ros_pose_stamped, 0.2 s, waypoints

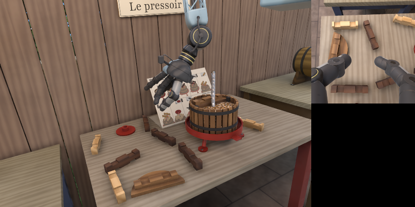R 528 3 263, 38 48 -79, 79 -61 2, 44, tips 0 -35 176, 30 125 157, 0 32 178, -30 125 157. Camera 120 602 525, 55 -76 -34, -83 -55 -9
pose: {position: {x: 0.5280, y: 0.0026, z: 0.2633}, orientation: {x: -0.847, y: -0.422, z: -0.294, w: 0.136}}
gripper: {position: 0.0441}
thumb: {thumb_x: 0.0000, thumb_y: -0.0350, thumb_z: 0.1760}
index: {index_x: 0.0303, index_y: 0.1250, index_z: 0.1565}
middle: {middle_x: 0.0000, middle_y: 0.0324, middle_z: 0.1780}
ring: {ring_x: -0.0303, ring_y: 0.1247, ring_z: 0.1568}

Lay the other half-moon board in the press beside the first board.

pose: {position: {x: 0.5047, y: 0.0368, z: 0.2271}, orientation: {x: -0.852, y: -0.398, z: -0.313, w: 0.131}}
gripper: {position: 0.0440}
thumb: {thumb_x: 0.0000, thumb_y: -0.0354, thumb_z: 0.1759}
index: {index_x: 0.0303, index_y: 0.1251, index_z: 0.1569}
middle: {middle_x: 0.0000, middle_y: 0.0318, middle_z: 0.1779}
ring: {ring_x: -0.0303, ring_y: 0.1250, ring_z: 0.1568}
